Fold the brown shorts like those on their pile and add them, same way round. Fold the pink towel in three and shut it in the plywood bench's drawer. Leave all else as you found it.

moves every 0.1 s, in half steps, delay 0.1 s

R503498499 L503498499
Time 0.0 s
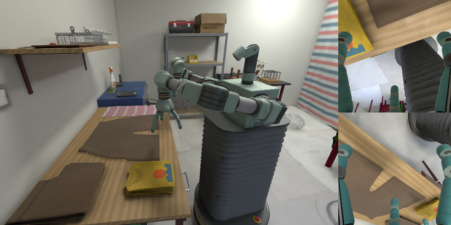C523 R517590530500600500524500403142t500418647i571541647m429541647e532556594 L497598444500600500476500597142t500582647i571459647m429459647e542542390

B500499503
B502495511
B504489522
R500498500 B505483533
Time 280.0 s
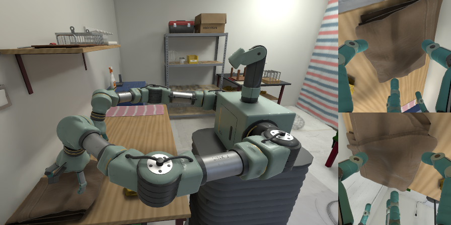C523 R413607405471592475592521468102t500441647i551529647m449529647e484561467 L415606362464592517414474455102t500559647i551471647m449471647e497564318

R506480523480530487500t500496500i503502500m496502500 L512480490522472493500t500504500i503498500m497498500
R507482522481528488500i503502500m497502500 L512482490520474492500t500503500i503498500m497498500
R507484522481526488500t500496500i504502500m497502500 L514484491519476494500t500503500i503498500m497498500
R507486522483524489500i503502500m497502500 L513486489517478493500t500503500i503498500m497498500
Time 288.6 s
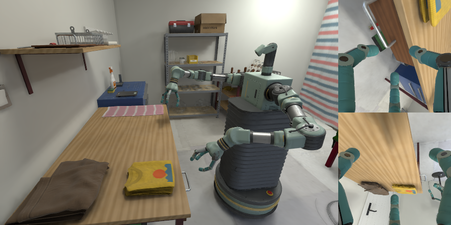C523 R502602544475589461574491433125t500429647i561535647m439535647e572564609 L538643420427568507432429481057t500535647i532482647m468481647e647588396

L498562465486510513500i496502500m504502500
L497560467487510511500t500494498i493504498m507504498
L497558471487510511500t500498500i497502500m502502500e489522508
L496554473488508510500t500494498i493504498m506504498e486520509
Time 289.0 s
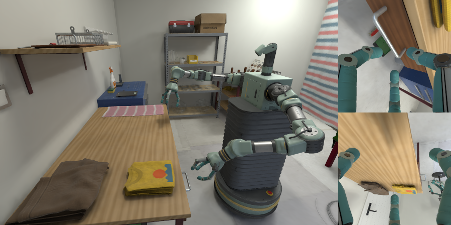C523 R502602544475589461574491433125t500429647i561535647m439535647e572564609 L537653414423564507436424490044t500530646i526485646m473485646e648592396

L498538483492506507500t500488496i485509494m515508495e489518508
Lt500501501i502499501m500500501
L502506496
hold
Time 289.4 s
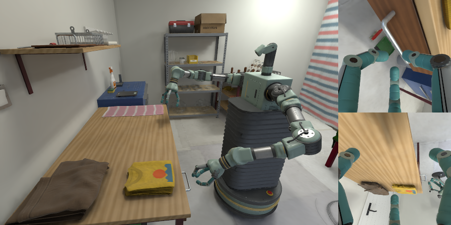C523 R502602544475589461574491433125t500429647i561535647m439535647e572564609 L536658412422562507438422494038t500528646i523487646m477487646e647594397

hold
Lt500501500
Lm499499500
hold
L501496503
L500494504
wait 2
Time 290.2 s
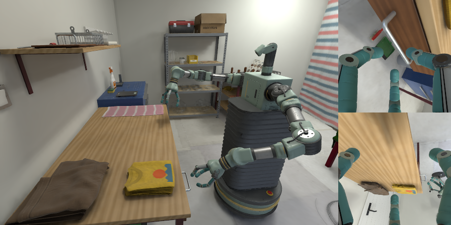C523 R502602544475589461574491433125t500429647i561535647m439535647e572564609 L536658412422562507438422494045t500530647i526485647m474485647e647594397

hold
L487508504t500499500i499501500m501501500
L472520506
L461530506t500496499i495503499m505503499
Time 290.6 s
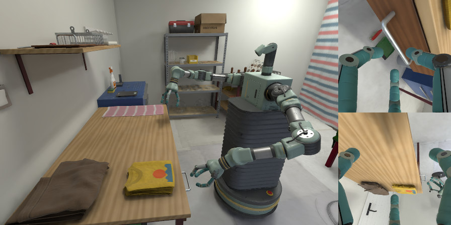C523 R502602544475589461574491433125t500429647i561535647m439535647e572564609 L535659412422562507438422494043t500530647i526485647m474485647e645595398

L456532506t500498500i498501500m502501500
L459530505t500496499i495503498m505503498
L463526506t500501500i499500500m500500501
L473520504t500500501i501499500
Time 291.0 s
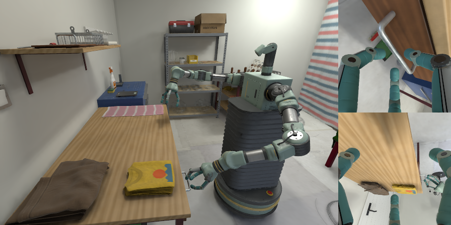C523 R502602544475589461574491433125t500429647i561535647m439535647e572564609 L528665413422562507438422494035t500527646i522488646m478487646e638599401

L479514505t500500501m499499501
hold
hold
hold
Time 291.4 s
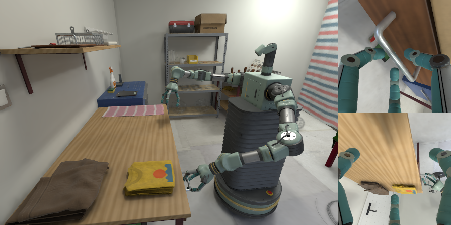C523 R502602544475589461574491433125t500429647i561535647m439535647e572564609 L525667413422562507438422494038t500527647i524486646m477487647e635600403

Lt500498500i497502501m502501500
L501496503t500495498i496503499m506503498
Lt500498500i498501500m502501500
hold
hold
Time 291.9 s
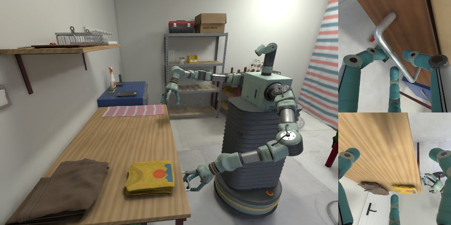C523 R502602544475589461574491433125t500429647i561535647m439535647e572564609 L525667413422562507438422494032t500524647i521488646m480488647e635600403

Lt500498500i498501500m502501500
Lt500495498i495503498m506504498
L501496503t500498500i498501500m502501500
Lt500495499i494503498m506504498
Lt500499501i499500501m501500501
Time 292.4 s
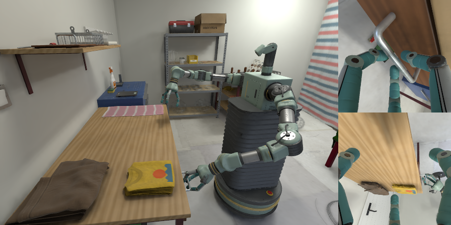C523 R502602544475589461574491433125t500429647i561535647m439535647e572564609 L525667413422562507438422494023t500520646i517490646m484490646e635600403

Lt500497499i496502499m504503499
Lt500490496i489507495m512507494
Lt500499501i500500501m499500501
Lt500495498i495503497m506503497
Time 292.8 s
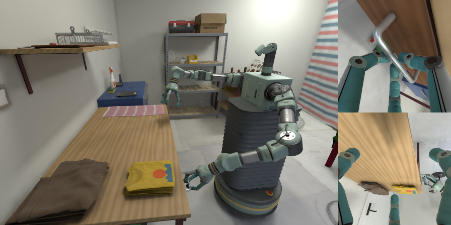C523 R502602544475589461574491433125t500429647i561535647m439535647e572564609 L525667413422562507438422494008t500513644i510494643m491495643e635600403

Lt500488494i486508492m514508492
Lt500484491i481511488m519511487
L503496504t500488494i487508492m513508491
L503496504t500485491i483508488m517509487
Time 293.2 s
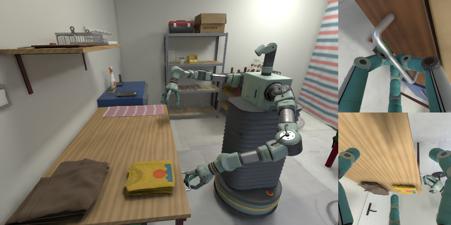C523 R502602544475589461574491433125t500429647i561535647m439535647e572564609 L524667413421562507438422494000t500509643i506498641m495499641e635600404

Li482508487m518509486
Lt500485490i482509486m519509485
L505494503t500483490i480510486m520510485
Li480510485
L505492503t500508504i504496506m496496506
Li503496505m497497505
Li501498504m498498504
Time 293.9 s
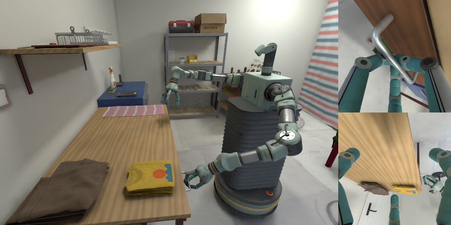C523 R502602544475589461574491433125t500429647i561535647m439535647e572564609 L524666413422562507438422494002t500511645i508497644m494497644e635600403

Li498501501m502501501
Li496502500m504502500
Li496502500m504502500
Lt500491496i489506493m511506493
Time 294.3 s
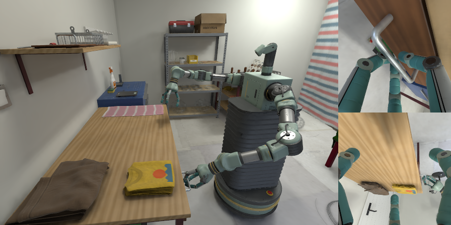C523 R502602544475589461574491433125t500429647i561535647m439535647e572564609 L524666413422562507438422494005t500516647i507496647m494497647e635599403

Lt500499500i498501499m502501499
Lt500497501i497500500m502500500
hold
Lt500496500
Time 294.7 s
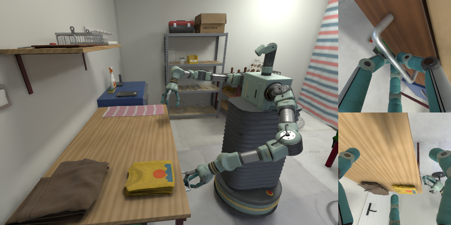C523 R502602544475589461574491433125t500429647i561535647m439535647e572564609 L524666413422562507438422494001t500511647i507497648m493497648e635600403

Lt500495500
Lt500495500
Lt500495500
Lt500492496i488507493m513507493
Lt500484489i476514482m524513482
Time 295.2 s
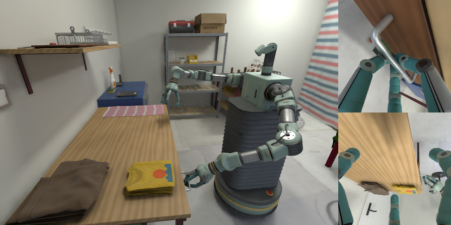C523 R502602544475589461574491433125t500429647i561535647m439535647e572564609 L524666413422562507438422494000t500507646i505498647m495498648e635599403

Lt500476483i468519471m533519471
Lt500476483i468518470m533518470
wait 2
L507496504i468517471
L512496504
L514496503
L519496503
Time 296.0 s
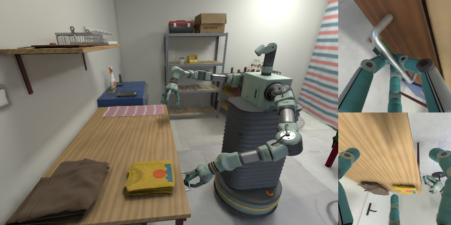C523 R502602544475589461574491433125t500429647i561535647m439535647e572564609 L524666413422562507438422494000t500507646i505498647m495498647e635600403

L521496504
L525496504
L531496505
L536496505
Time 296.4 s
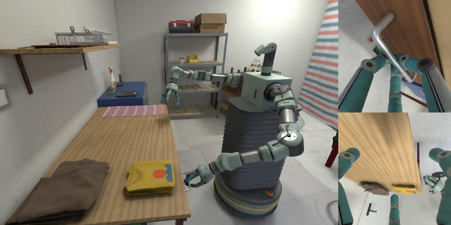C523 R502602544475589461574491433125t500429647i561535647m439535647e572564609 L526666413422562507438422494000t500509647i505499647m495499647e637600403

L537496506
L540496505
L545496505
L549496505
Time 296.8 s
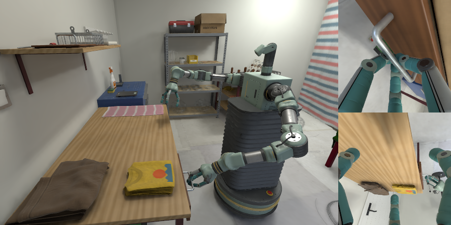C523 R502602544475589461574491433125t500429647i561535647m439535647e572564609 L530666413422562507438422494000t500509647i505499647m495499647e641600401

L554496505
L559496508
L563496508
L568496508
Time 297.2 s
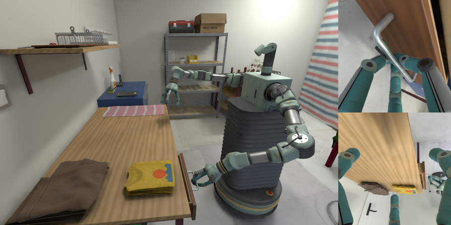C523 R502602544475589461574491433125t500429647i561535647m439535647e572564609 L537666414422562507438422494000t500509647i505499647m495499647e647600399

L572496509
L575496508
L577496509
L577496509
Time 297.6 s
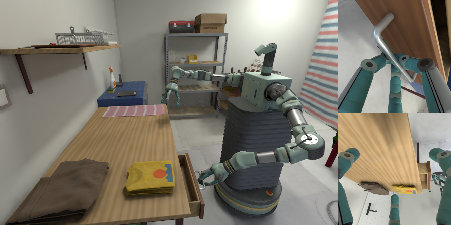C523 R502602544475589461574491433125t500429647i561535647m439535647e572564609 L546666415422562507438422494000t500509647i505499647m495499647e655600397

L577496509
L572496509
L568496508
L562496507
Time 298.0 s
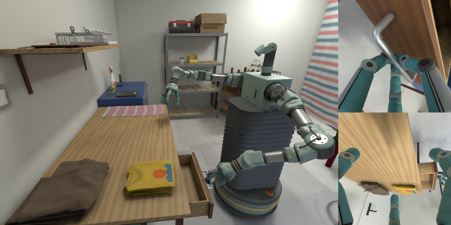C523 R502602544475589461574491433125t500429647i561535647m439535647e572564609 L555666416422562506438422494000t500509647i505499647m495499647e663598395

L555496506
L548496507
L542496506
L534496504
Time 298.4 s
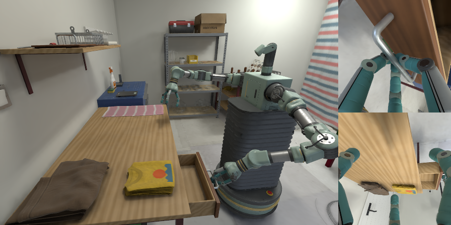C523 R502602544475589461574491433125t500429647i561535647m439535647e572564609 L561666416422562507438422494000t500509647i505499647m495499647e669598395

L525496504
hold
hold
hold
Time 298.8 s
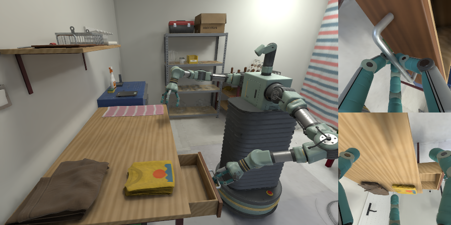C523 R502602544475589461574491433125t500429647i561535647m439535647e572564609 L563666416422562506438422494000t500509647i505499647m495499647e670598395

hold
L514496503
L519496503
L523496503
L527496505
L527496505
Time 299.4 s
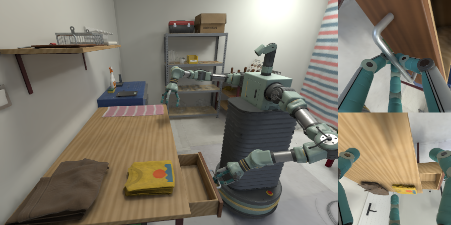C523 R502602544475589461574491433125t500429647i561535647m439535647e572564609 L564666416422562507438422494000t500509647i505499647m495499647e672598395

L527496505
L528496503
L529496504
L529496504
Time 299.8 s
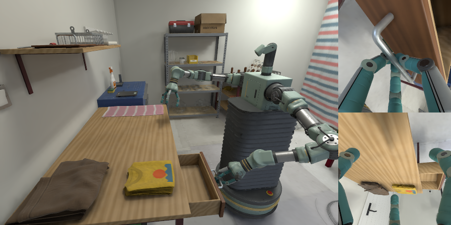C523 R502602544475589461574491433125t500429647i561535647m439535647e572564609 L566666416422562507438422494000t500509647i505499647m495499647e674599395

L529496504
L529496504
L527496505
L527496505
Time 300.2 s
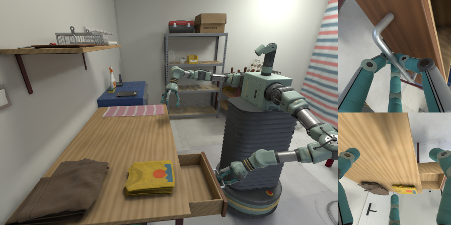C523 R502602544475589461574491433125t500429647i561535647m439535647e572564609 L569666417422562507438422494000t500509647i505499647m495499647e677599395

L527496505
L529496504
L529496504
L529496504
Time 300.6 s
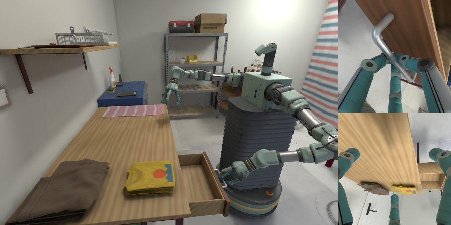C523 R502602544475589461574491433125t500429647i561535647m439535647e572564609 L571666417422562507438422494000t500509647i505499647m495499647e680599396

L527496505
L527496505
L527496505
L529496504
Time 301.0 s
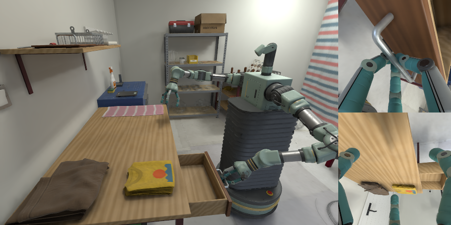C523 R502602544475589461574491433125t500429647i561535647m439535647e572564609 L574666417422562507438422494000t500509647i505499647m495499647e682600396

L529496504e524508506
L529496504e523510508
L529496506e523510508
L527496505e521508507
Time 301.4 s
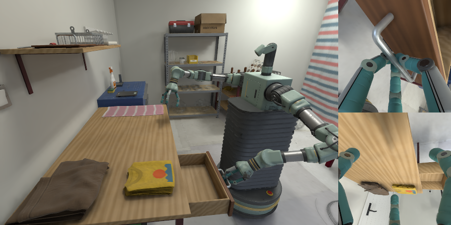C523 R502602544475589461574491433125t500429647i561535647m439535647e572564609 L576666417422562507438422494000t500509647i505499647m495499647e686601397

L527496505e521508507
L527496505e523508508
L529496504e523508508
L529496504e523508508
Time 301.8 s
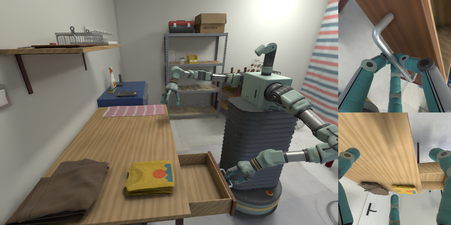C523 R502602544475589461574491433125t500429647i561535647m439535647e572564609 L579666418422562507438422494000t500509647i505499647m495499647e689602398

L529496504e523508508
L529496506e525508509
L527496505e522508509
L527496505e522508509
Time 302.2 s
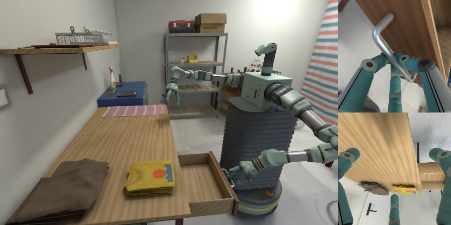C523 R502602544475589461574491433125t500429647i561535647m439535647e572564609 L581666418422562507438422494000t500509647i505499647m495499647e692603399

L528496503e522508509
L529496504e524508510
L529496504e524508510
L529496504e524508510
